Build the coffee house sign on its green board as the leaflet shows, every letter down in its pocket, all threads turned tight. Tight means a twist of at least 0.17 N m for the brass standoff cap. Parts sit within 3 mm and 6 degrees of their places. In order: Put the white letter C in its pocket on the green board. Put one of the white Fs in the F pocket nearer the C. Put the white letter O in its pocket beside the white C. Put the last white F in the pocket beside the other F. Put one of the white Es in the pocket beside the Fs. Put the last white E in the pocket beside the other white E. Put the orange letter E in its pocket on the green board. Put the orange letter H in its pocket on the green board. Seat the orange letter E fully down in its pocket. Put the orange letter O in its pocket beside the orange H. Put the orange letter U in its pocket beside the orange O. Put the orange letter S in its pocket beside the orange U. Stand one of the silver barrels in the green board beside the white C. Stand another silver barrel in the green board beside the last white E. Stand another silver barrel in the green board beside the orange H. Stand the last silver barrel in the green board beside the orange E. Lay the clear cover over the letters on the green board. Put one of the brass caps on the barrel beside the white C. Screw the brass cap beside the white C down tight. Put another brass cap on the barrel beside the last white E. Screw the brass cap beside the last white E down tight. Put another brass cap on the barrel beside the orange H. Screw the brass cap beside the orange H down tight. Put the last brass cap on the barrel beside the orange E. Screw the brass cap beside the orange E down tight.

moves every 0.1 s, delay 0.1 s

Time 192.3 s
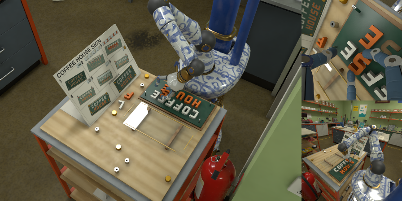C551 R521780493448583521573556461054t500460646i528516647m471516647e512697542

R522511517501503499500e503498493
R511514508501502499500
R504510503
R502503501
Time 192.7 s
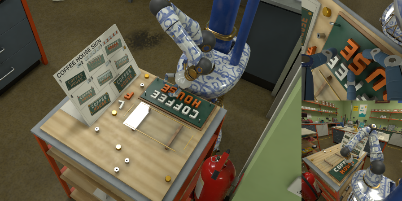C551 R529785500450583524572556459054t500460646i528516647m471516647e514695540

hold
hold
R500500500500501499500
R500500499502503499500
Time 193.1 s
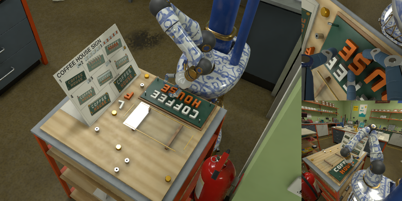C551 R529785500450583524572555458054t500460646i528516647m471516647e513695540

R501500498503505499500
hold
hold
R500501500
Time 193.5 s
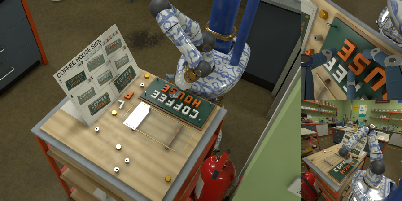C551 R530786499453583529571555456054t500460646i528516647m471516647e513696538

R500503500
R500504500
R500504500
hold
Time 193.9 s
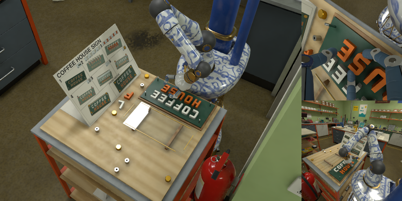C551 R529787499453583529571555456054t500460646i528516647m471516647e513696537

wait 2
Ri499500500m501500500
Ri499500500m501500500
Rt500499500i501500500m499500500
Rt500498500i501501500m499501500
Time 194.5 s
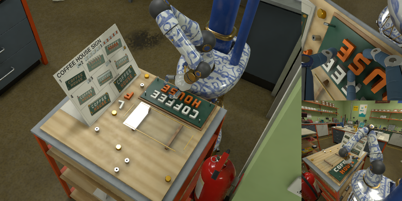C551 R529787499453583529571555456056t500460646i529516647m470516647e513696537

Rt500497500i502501500m498501500
Rt500496500i502502500m498502500
Ri506504499m494504499
Rt500499500m494504499
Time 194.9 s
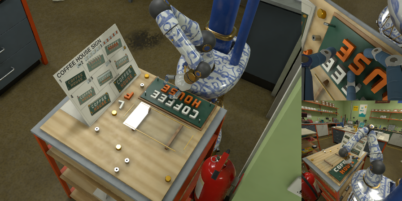C551 R529787499453583529571555456060t500457646i531517647m468517647e513696537

Rt500502500i506504500m495505499
Rm496504500
Ri504503500m497504500
R500500500
Ri504503500
R500500500
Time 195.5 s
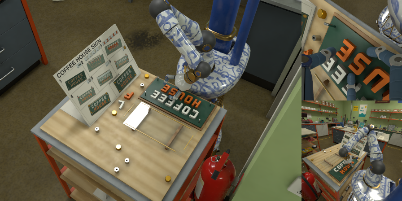C551 R529787499453583529571555456069t500458646i537521646m463521646e513696537

Ri502503501
R500499500m499503501
R500495500i501502501
R500488500i500502501m500502501
R500480500i498499500m501499500
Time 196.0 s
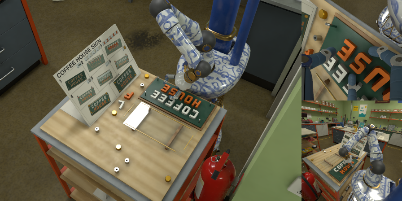C551 R530785499453583528571555457073t500458646i539523647m462524647e514696537

R499473500i498498500m502497500e505493514
R499472500e505495513
R499478500e504496509
R500486500e503497505
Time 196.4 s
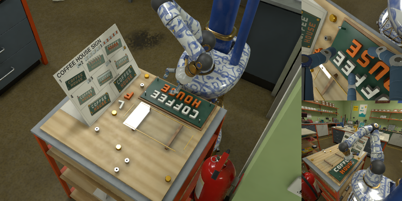C551 R529774499453584528571555456070t500458646i537522647m463522647e515693544

Re502498501
hold
hold
R500499500500501501500
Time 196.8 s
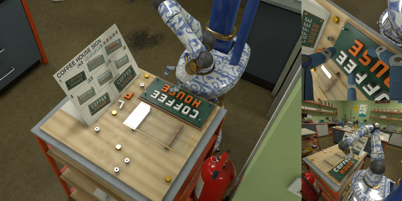C551 R530772499453583529571555457069t500458646i537522647m463521647e516692545

R499497499498503501500
R498493497496506501500
R496487495493510501500e510491511
R495482493490514502500e517486516
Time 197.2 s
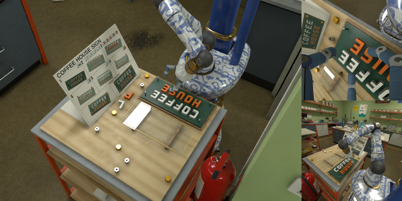C551 R529770499454584528567554449069t500458646i537522647m463521647e517691546

R495477490486517503500e522483519
R495472487484520503500e527481520
R494467485482523504500e533479518
R495463482480525505500e540479516
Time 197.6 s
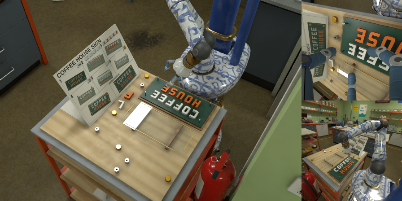C551 R527759494457588521548542423069t500458646i537522647m463521647e526684554

R496461477478525505500e545479512
R497460472476526506500e549480505
R498460468476526506500e551482496
R499463462476525506500e551486486
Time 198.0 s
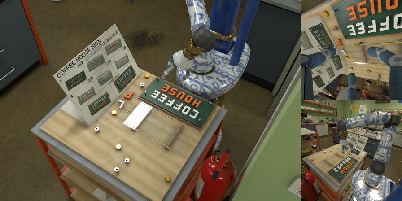C551 R525741482456590508510513401069t500458646i537522647m463521647e546675559

R499469455476525505500e549490476
R498476449477524504500e543495466
R496486444478522503500
R491497439479521501500e524504452
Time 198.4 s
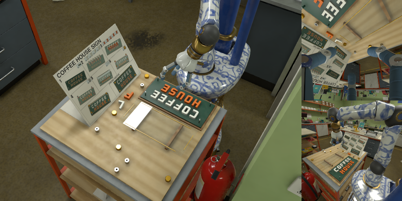C551 R525729462451587494473479406069t500458646i537521647m463521647e567670548

R486507436479520499500e513509447
R479518437480519496500e500514447
R473527440480519493500e490518449
R467534445480519491500e479521453
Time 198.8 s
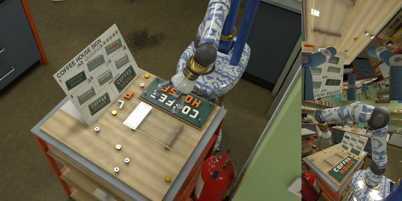C551 R519734434452586485445457429069t500458646i537521647m463521647e574674524

R462538451481519489500e471523458
R458540458481519488500e465524465
R456540466482518488500e462525473
R455537474483518487500e460525480
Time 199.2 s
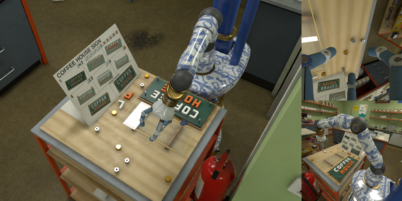C551 R502752412461589475420454462069t500458646i537521647m463521647e562685504

R457533481484517488500e461523487
R459529486485516489500e464520493
R463524491486515490500e469518497
R469519495488512491500e474515500
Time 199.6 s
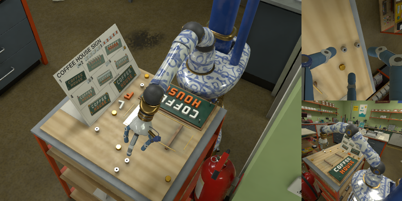C551 R484766404470589465406466494069t500458646i537521647m463521647e545697496

R476514498491509494500e480512501
R483508499494506496500e486508502
R491504499496503498500
hold
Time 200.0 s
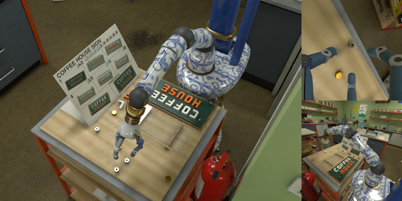C551 R474772402473587459404475510069t500458646i537521647m463521647e536703495

R500500501500500500500
R500499501
hold
R499501499t500503500i497498499m504498499
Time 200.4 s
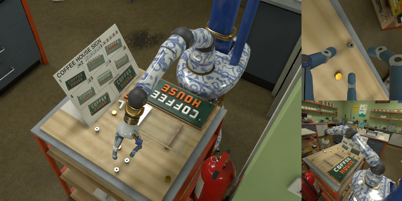C551 R474772402473587458404475510069t500458646i537521647m463521647e535703496

R496506493t500509500i492495499m508495499
R491512486t500512500i489494500m511494500
R486519480t500512500i490494500m510494500
R485522478
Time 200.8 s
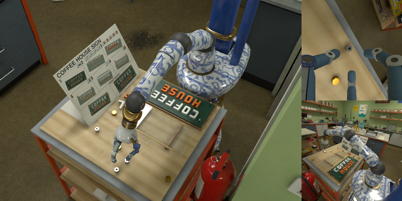C551 R471776398473587458404475510050t500468647i529517647m472516647e534708493

R488521482t500508498i490494497m510494497
R493516489t500502500i498499500m502499500
R497508496499500501500t500503499i496498499m504498499
R499502499t500512495i486492493m515492493
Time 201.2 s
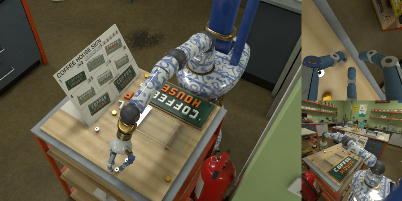C551 R467784392473587459404475510033t500475646i522512645m479512646e529724486

Rt500500501i500500501m499500501
Rt500503500i495497499m505497499
Rt500492503i509505504m490506504
Rm493504502
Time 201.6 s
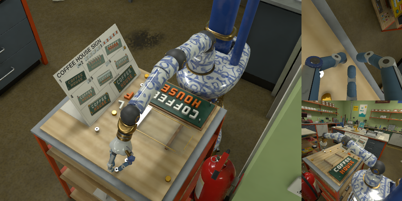C551 R467784392473587458404475510022t500479645i516509644m485509644e529724486

hold
hold
hold
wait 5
R500509500
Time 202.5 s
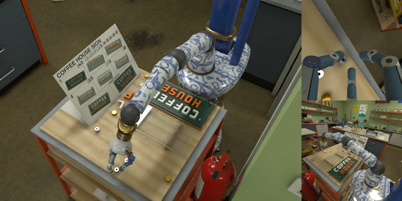C551 R467784392473587458404475510036t500474646i523513646m477513646e529724486

R500517501
R500517501
R500512501
R500506500
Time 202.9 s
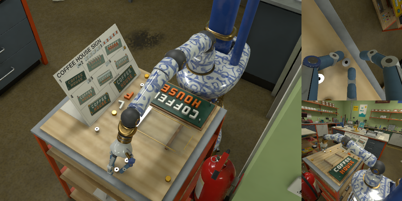C551 R467789392473587458404475510036t500474646i523513646m477513646e529725485

R500502500
hold
hold
Rt500509500m509495500
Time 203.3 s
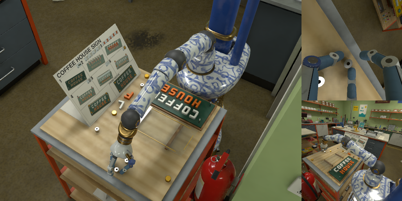C551 R467791392473587458404475510036t500474646i523513646m477513646e529725485

Rt500511500
hold
hold
Rt500504499m505496499
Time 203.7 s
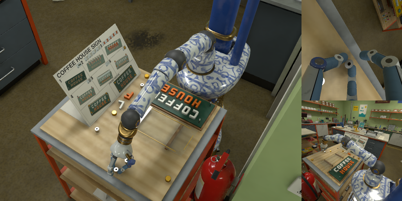C551 R467791392473587458404475510025t500483647i523513646m484510647e529725485

Rt500505499m507494499
Rt500506499m508492498
Rt500507498m509491496
Rt500508497m508489494
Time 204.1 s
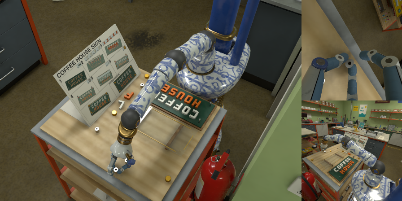C551 R467791392473587458404475510023t500484648i523513646m486510648e529725485

Rt500508496m506489494
hold
hold
R501490500500499500500
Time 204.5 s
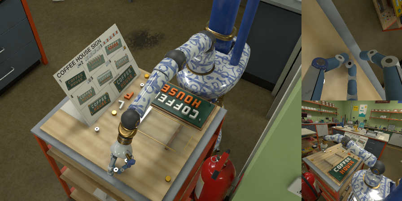C551 R467791392473587458404475510023t500484647i523513646m486509648e529725485

R504482503500498500500
R516480511502494499500
R530483519503488499500
R541487526504484499500
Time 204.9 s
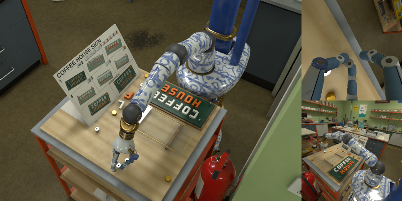C551 R472785395476587458403475503023t500484647i523513646m486509648e530719488

R547492530505482498500
R549495531505480498500
R548496532504480498500
R549496532503480498500
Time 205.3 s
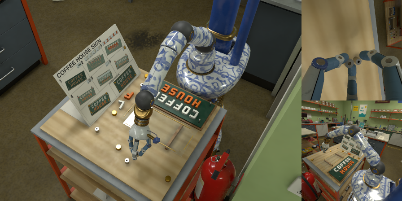C551 R492782408488590458406476476023t500484647i523513646m486509648e535699500

R549496531503480497500
R549496531502480497500
R549496532501479498500
R549496532501479498500
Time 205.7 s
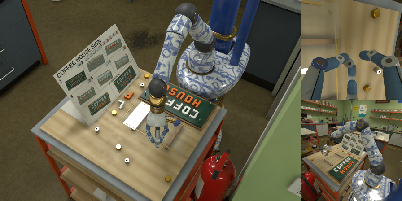C551 R513780422503591458417479449023t500484647i523513646m486509648e539687513

R548496531500480497500
R548496531499480497500
R548496532499479497500
R548497532498480497500e511489525
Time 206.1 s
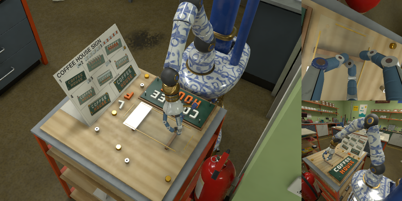C551 R534778436517590460435479427023t500484647i523513646m486509648e545679526

R548497531497480497500e513489524
R544497529496482498500
R538499524497484498500
R528502518498488498500
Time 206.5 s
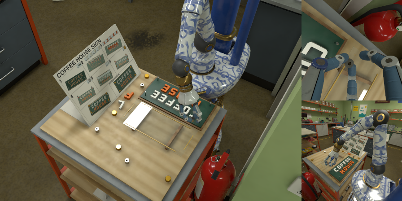C551 R554777449529587461457476413023t500484647i523513646m486509648e552674536

R518504512498492498500
R509503506
hold
hold
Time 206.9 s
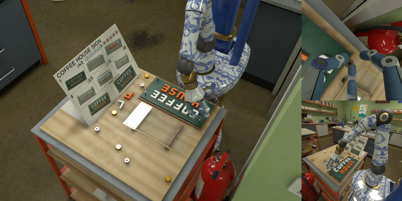C551 R561778453534586462465474410023t500484647i523513646m486509648e555673539

hold
R502499497
R503499494
R502500495
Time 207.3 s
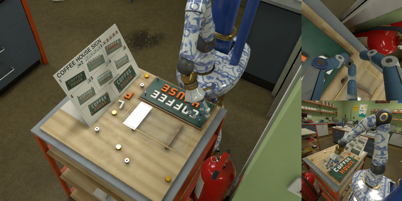C551 R561778452535586462465475410023t500484647i523513646m486509648e555673538

hold
hold
hold
R499499499
R499500499
